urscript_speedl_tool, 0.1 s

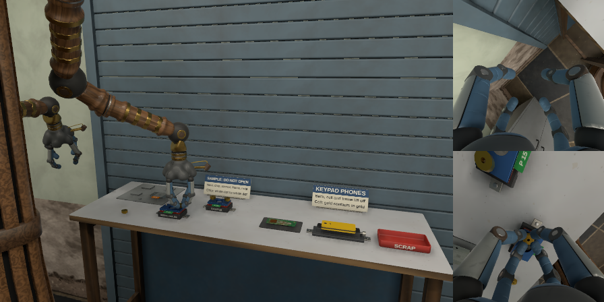R -185 519 1302, -1 100 1, -58 0 -81, 17, tips 0 -19 178, 19 0 179, 1 18 178, -18 1 179. L -742 402 1560, -5 89 45, 95 19 -26, 80, tips 0 50 179, 50 0 179, 0 -49 179, -50 0 178. Base. Camera 571, 0 23 97, 100 0 0

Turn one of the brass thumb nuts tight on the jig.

speedl(in_tool([0.000, 0.000, 0.000, 0.00, 0.02, 0.49]), a=5) # right
rq_move(252) # right
set_thumb([0.000, 0.000, 0.000]) # right
set_index([0.000, 0.000, 0.000]) # right
set_middle([0.000, 0.000, 0.000]) # right
set_ring([0.000, 0.000, 0.000]) # right
speedl(in_tool([0.000, 0.000, 0.000, 0.00, 0.00, 0.00]), a=5) # left
rq_move(150) # left
set_thumb([0.000, 0.000, 0.000]) # left
set_index([0.000, 0.000, 0.000]) # left
set_middle([0.000, 0.000, 0.000]) # left
set_ring([0.000, 0.000, 0.000]) # left
set_base([0.000, 0.000, 0.00])
